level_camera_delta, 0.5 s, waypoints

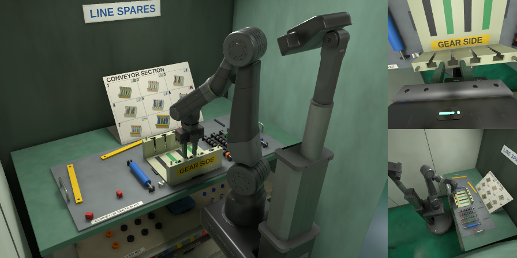R -7 743 1126, 0 100 1, 85 0 53, 35. Base. Camera 873, 1 49 87, 100 -1 0

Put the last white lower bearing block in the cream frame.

R462472478504553502491
